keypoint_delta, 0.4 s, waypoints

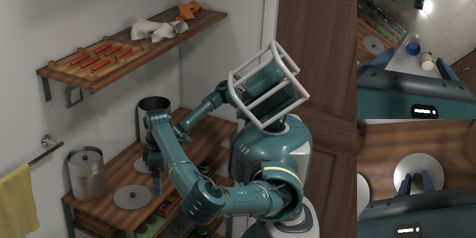R -151 1149 1618, -59 79 18, 30 0 95, 28. L -74 846 1091, 0 100 0, -7 0 -100, 110. Base. Camera 1176, -1 50 86, 100 2 0

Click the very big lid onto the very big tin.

R501502500507500526490500473 B500500500
